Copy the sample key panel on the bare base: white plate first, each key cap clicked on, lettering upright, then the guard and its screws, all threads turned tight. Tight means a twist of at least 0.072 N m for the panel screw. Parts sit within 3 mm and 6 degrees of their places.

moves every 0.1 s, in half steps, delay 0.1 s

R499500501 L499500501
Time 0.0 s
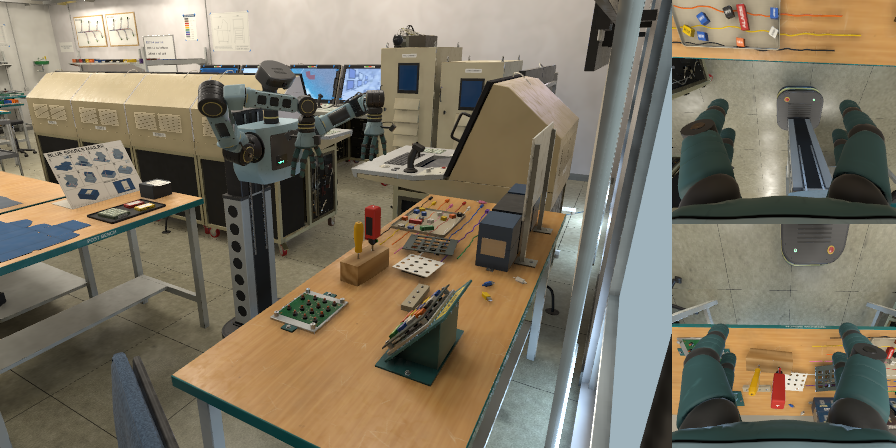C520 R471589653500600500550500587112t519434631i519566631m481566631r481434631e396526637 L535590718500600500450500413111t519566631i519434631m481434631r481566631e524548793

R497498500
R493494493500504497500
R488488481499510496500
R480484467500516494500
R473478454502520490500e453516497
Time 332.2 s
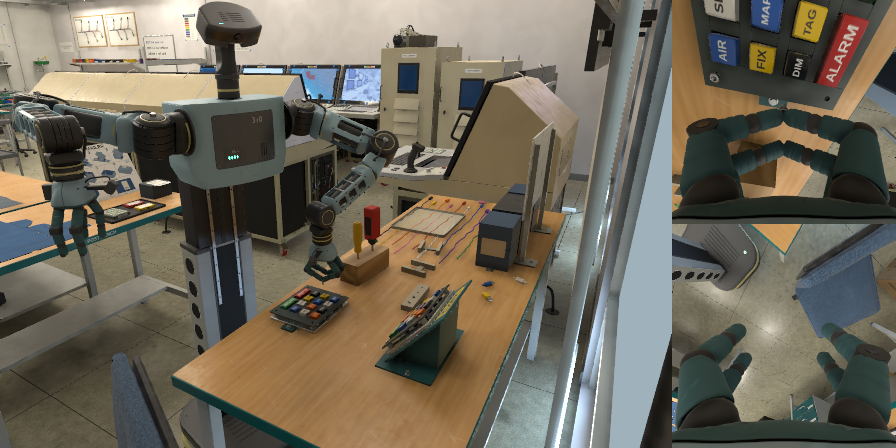C520 R364583475501600500507500400078t519453631i519547631m481547631r481453631e316525535 L484657570504600508408501539000t519507609i519492609m481494608r481505608e531564612

L460508504499524501500
hold
hold
L500500503
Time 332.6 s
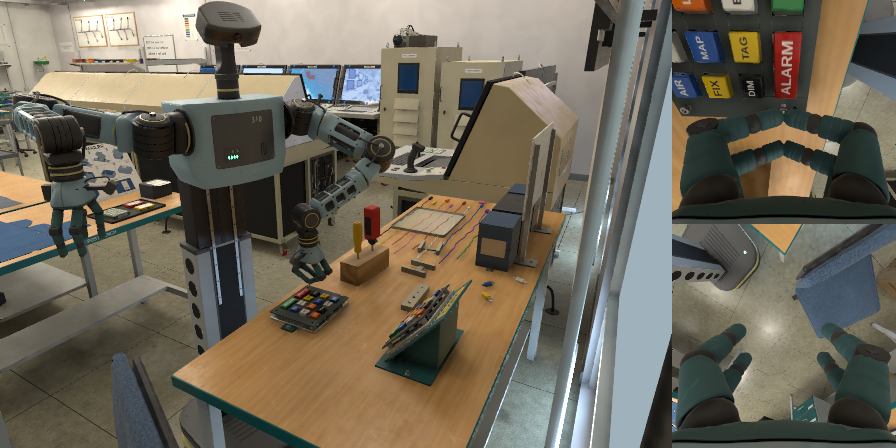C520 R364583475501600500507500400078t519453631i519547631m481547631r481453631e316525535 L477658570505600507415501553000t519507609i519492609m481494608r481505608e529567604

hold
L498500504
L494504514
L489510524
L491512522
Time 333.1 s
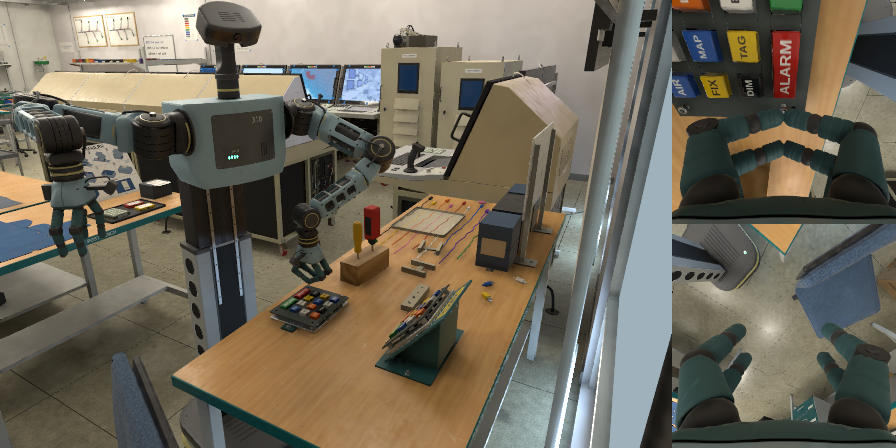C520 R364583475501600500507500400078t519453631i519547631m481547631r481453631e316525535 L476658571505600507415500552000t519507609i519492609m481494608r481505608e529567605

L497510517
L501508510
L501506507
L501506507
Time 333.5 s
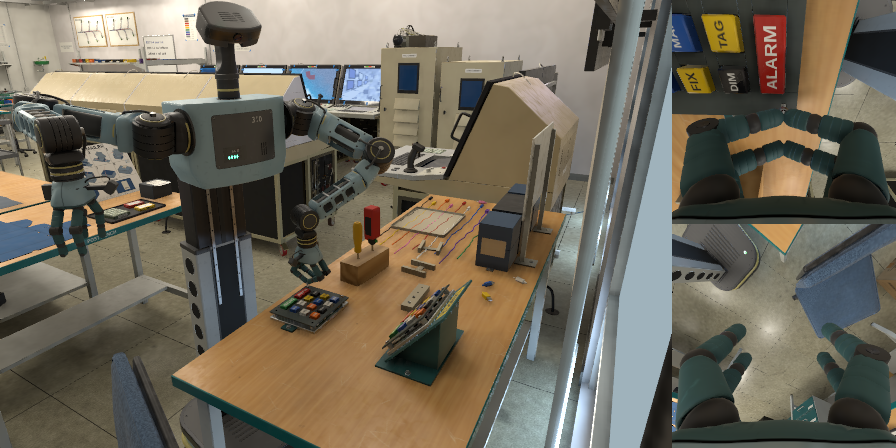C520 R364583475501600500507500400078t519453631i519547631m481547631r481453631e316525535 L475660574505600507415501552000t519507609i519492609m481494608r481505608e528568606

L503506506
L501506504
L501504504
L500504503
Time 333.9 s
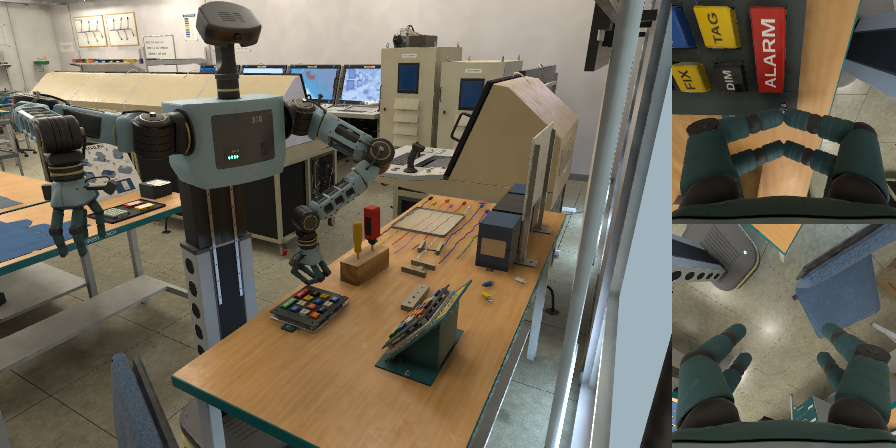C520 R364583475501600500507500400078t519453631i519547631m481547631r481453631e316525535 L475662574505600507415500552000t519507609i519492609m481494608r481505608e528569606

L500504503
L499506501
L499506501
hold
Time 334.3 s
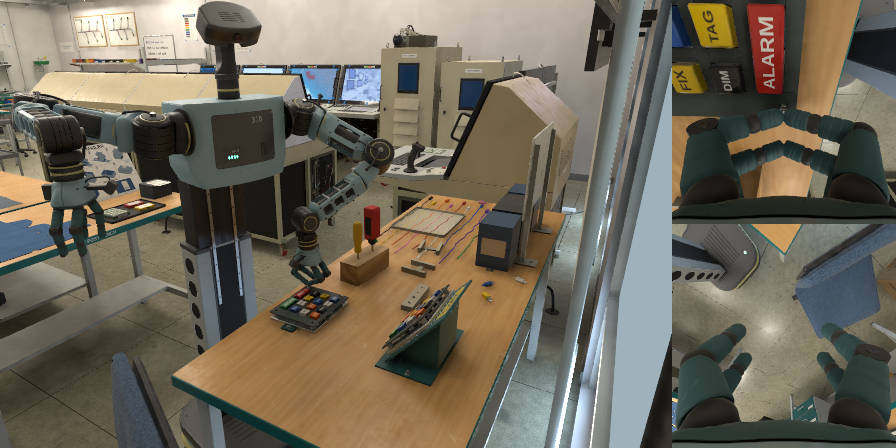C520 R364583475501600500507500400078t519453631i519547631m481547631r481453631e316525535 L475663574505600507415500552000t519507608i519492609m481494608r481505608e528569606

hold
Lt500497499i500505497r500496498
Lt500499499i500502499m500501499r500499499
Lt500501500i500499500m500499500r500501500
Lt500504500i500497500m500497500r500503500
Lt500506500i500494500m500495500r500505500
Lt500507500i500490501m500492500r500508500
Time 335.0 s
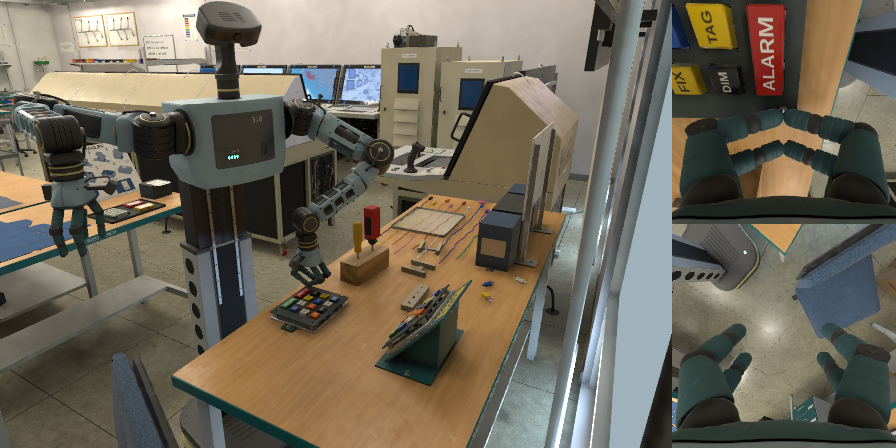C520 R364583475501600500507500400078t519453631i519547631m481547631r481453631e316525535 L475663574505600507415500552001t519508608i519491608m481492608r481507609e528570606

Li500494500r500507500
hold
Lt500502500
L500498503t500501501m500499501
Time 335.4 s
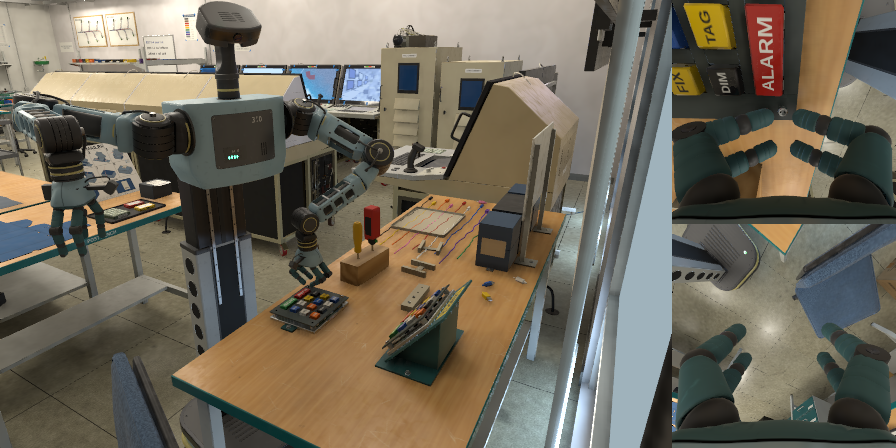C520 R364583475501600500507500400078t519453631i519547631m481547631r481453631e316525535 L475663574505600507415500552015t519515608i519483609m481485608r481515609e528570606

L500494503i500501501
L500480503
L504466502500498500500
L521460497500488500500
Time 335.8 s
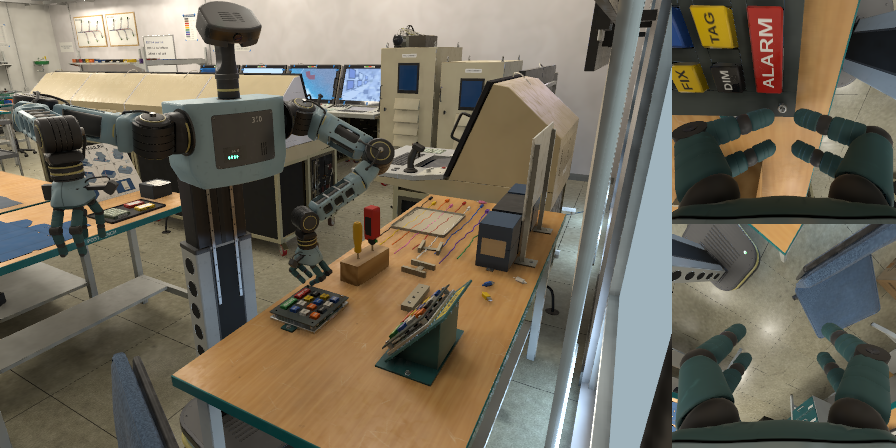C520 R364583475501600500507500400078t519453631i519547631m481547631r481453631e316525535 L475661574505600507415501552016t519516609i519484609m481484609r481515609e528569606

L544462492500472500500
L580468483500450500500
L610476477500430500500
L631486474500418500500
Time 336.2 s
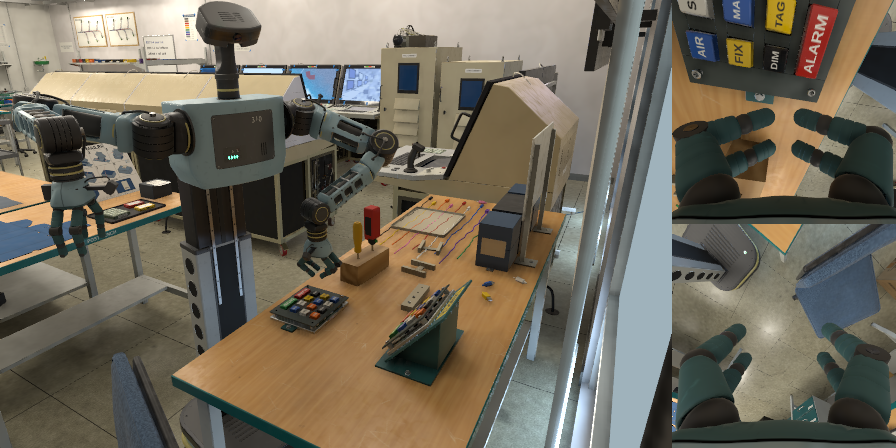C520 R364583475501600500507500400078t519453631i519547631m481547631r481453631e316525535 L485654572503600508406500533015t519516609i519484610m481484609r481515609e532564612

L638492473500414500500
L640498471500414500500
L640504471500412500500
L638512470500412500500
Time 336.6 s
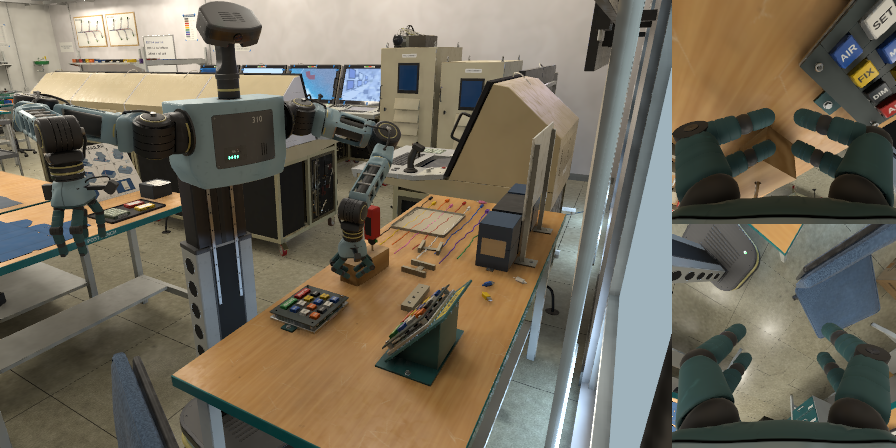C520 R364583475501600500507500400078t519453631i519547631m481547631r481453631e316525535 L510653567498600509402500480015t519516609i519484610m481484609r481515609e534559622

L637518471501414499500
L636526473500416497500
L628530474500418497500
L606528479497432497500
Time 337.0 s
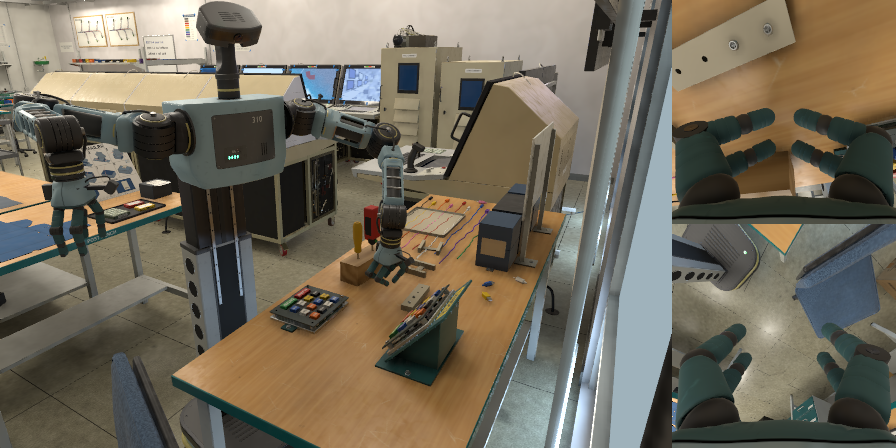C520 R364583475501600500507500400078t519453631i519547631m481547631r481453631e316525535 L535657561493599507427500432015t519516609i519484610m481484609r481515609e534560622

L577520483497450497500
L541512492497474497500
L516504499500490497500
hold
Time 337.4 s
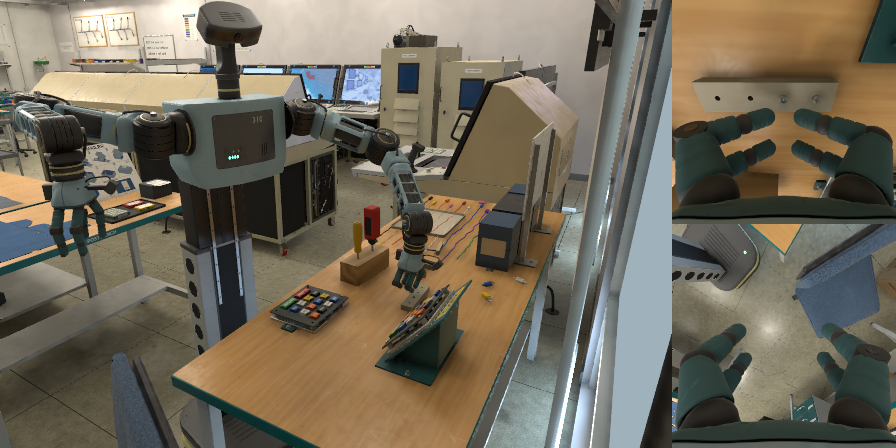C520 R364583475501600500507500400078t519453631i519547631m481547631r481453631e316525535 L548660558491600504450499413015t519516609i519484610m481484609r481515609e532563617

hold
L499500501
L500502500
L500516500499500499500
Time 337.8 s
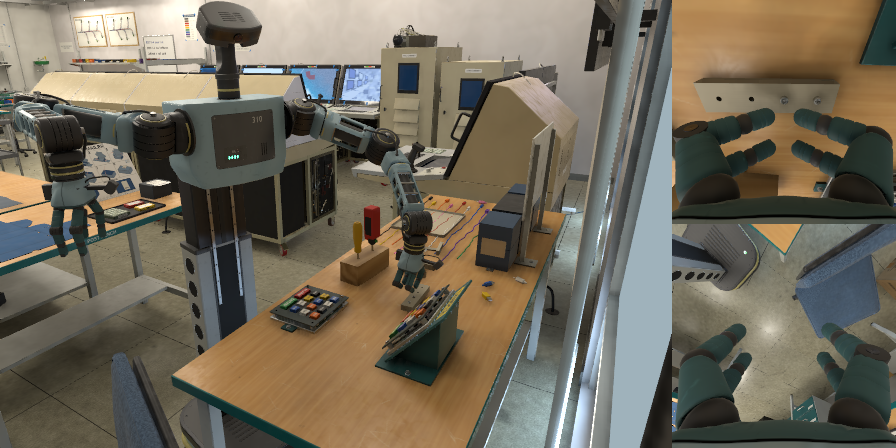C520 R364583475501600500507500400078t519453631i519547631m481547631r481453631e316525535 L548660558492600505450500414015t519516609i519484610m481484609r481515609e532563617

L497530500
L499536501
L499528501t500495500i500505500m500505500r500496501
L499516501
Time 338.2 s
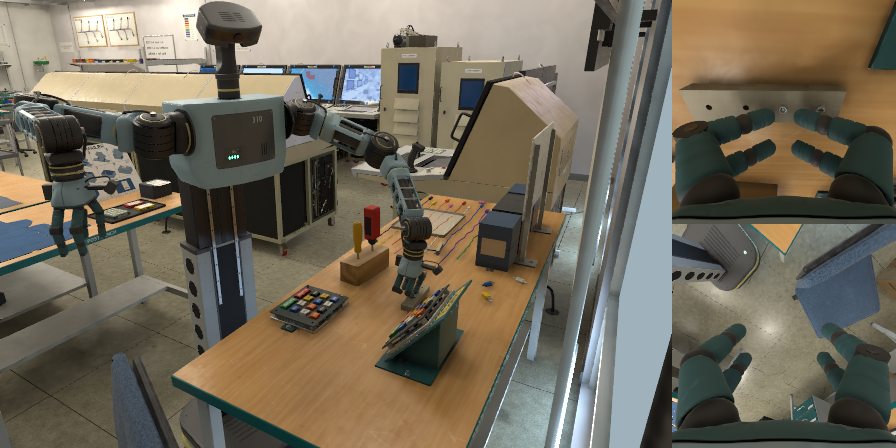C520 R364583475501600500507500400078t519453631i519547631m481547631r481453631e316525535 L548665558492600504450500413015t519516609i519484610m481484609r481515609e531566615

L499506501t500495500i500505500m500505500r500495501
Lt500495500i500505500m500505500r500495500
Lt500495501i500505501m500505500r500495500
Lt500497501i500499501m500505500r500494500
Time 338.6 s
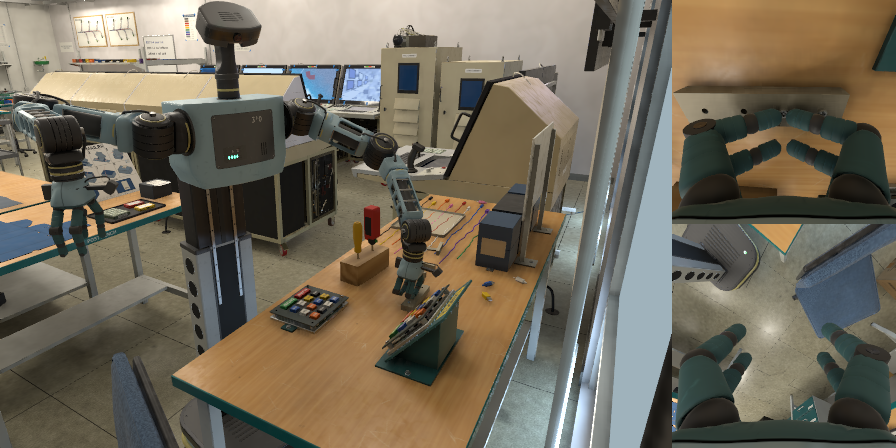C520 R364583475501600500507500400078t519453631i519547631m481547631r481453631e316525535 L548666558493600504450500413002t519509609i519491609m481490609r481510609e531567614

Lt500500499i500501500m500501499r500499499
Lt500499498i500504497m500502497r500498497
Lm500503497r500498497
L499496501t500498499
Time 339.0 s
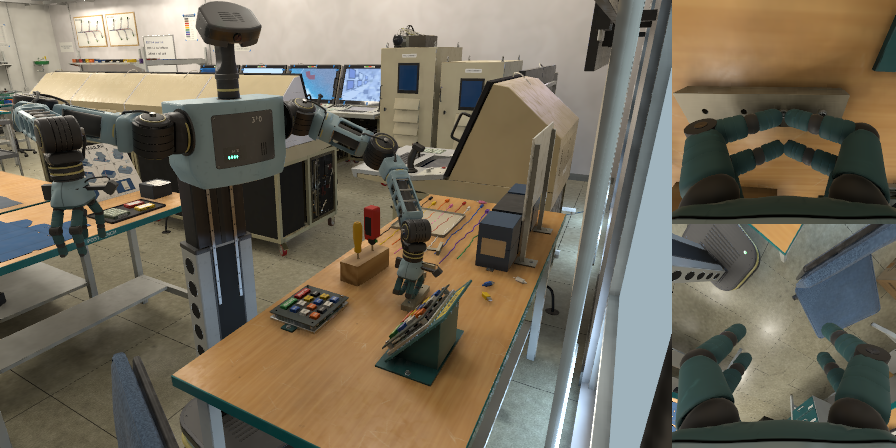C520 R364583475501600500507500400078t519453631i519547631m481547631r481453631e316525535 L548666558493600504450500413001t519508608i519491608m481493608r481507608e531567614

L499488501
L499480501e507482505
L499470501t500498499i500504499m500503498r500497498
L492462500500498500500t500497498i500504498r500496497
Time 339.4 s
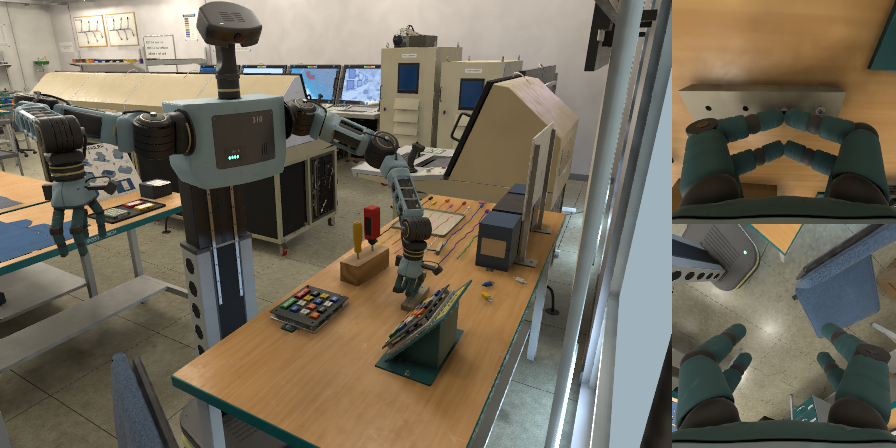C520 R364583475501600500507500400078t519453631i519547631m481547631r481453631e316525535 L548664558493600504450500413000t519508608i519492608m481494608r481507608e531565615

L482456495500490500500i500505497m500504497
L453460478500472500500t500496498r500495497
L421468462500452500500
L393474446499436501500m500504497
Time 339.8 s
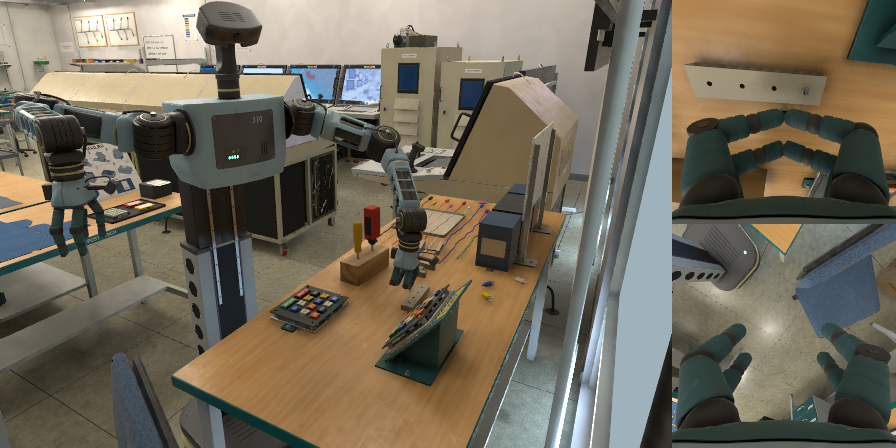C520 R364583475501600500507500400078t519453631i519547631m481547631r481453631e316525535 L543657556493600503459500409000t519508609i519492608m481494608r481506608e533561617

L378478439500428503500t500496497i500506496m500505497
L371482437500424503500
L369488435500422503500
L369494435499420501500
